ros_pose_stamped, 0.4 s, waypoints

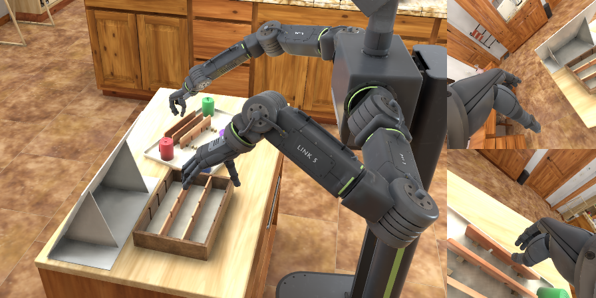R 642 -431 847, 0 0 -100, 90 -44 0, 13, tips 12 22 105, 18 48 105, 3 48 105, -8 34 55, -18 33 50. L 422 400 1192, 0 1 -100, -100 0 0, 81, tips 13 10 103, 18 -89 104, 3 -90 105, -11 -90 102, -24 -88 86. Base. Camera 341 1166 1809, 6 -82 -57, -100 -9 1
right_pose: {position: {x: 0.6422, y: -0.4310, z: 0.8469}, orientation: {x: 0.848, y: 0.530, z: 0.001, w: 0.002}}
right_gripper: {position: 0.0133}
right_thumb: {thumb_x: 0.0120, thumb_y: 0.0217, thumb_z: 0.1046}
right_index: {index_x: 0.0178, index_y: 0.0478, index_z: 0.1055}
right_middle: {middle_x: 0.0031, middle_y: 0.0475, middle_z: 0.1051}
right_ring: {ring_x: -0.0082, ring_y: 0.0336, ring_z: 0.0553}
right_little: {little_x: -0.0181, little_y: 0.0331, little_z: 0.0499}
left_pose: {position: {x: 0.4218, y: 0.4002, z: 1.1923}, orientation: {x: -0.707, y: 0.707, z: 0.003, w: 0.001}}
left_gripper: {position: 0.0806}
left_thumb: {thumb_x: 0.0127, thumb_y: 0.0104, thumb_z: 0.1033}
left_index: {index_x: 0.0177, index_y: -0.0891, index_z: 0.1042}
left_middle: {middle_x: 0.0033, middle_y: -0.0896, middle_z: 0.1052}
left_ring: {ring_x: -0.0105, ring_y: -0.0901, ring_z: 0.1021}
left_little: {little_x: -0.0237, little_y: -0.0879, little_z: 0.0857}
base: {forward: 0.0000, left: 0.0000, turn_left: 0.000}

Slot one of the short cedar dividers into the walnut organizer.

right_pose: {position: {x: 0.6415, y: -0.4306, z: 0.8382}, orientation: {x: 0.848, y: 0.530, z: 0.001, w: 0.002}}
right_gripper: {position: 0.0130}
right_thumb: {thumb_x: 0.0117, thumb_y: 0.0213, thumb_z: 0.1046}
right_index: {index_x: 0.0172, index_y: 0.0453, index_z: 0.1055}
right_middle: {middle_x: 0.0030, middle_y: 0.0469, middle_z: 0.1050}
right_ring: {ring_x: -0.0082, ring_y: 0.0336, ring_z: 0.0554}
right_little: {little_x: -0.0178, little_y: 0.0331, little_z: 0.0493}
left_pose: {position: {x: 0.4218, y: 0.4000, z: 1.1924}, orientation: {x: -0.707, y: 0.707, z: 0.003, w: 0.001}}
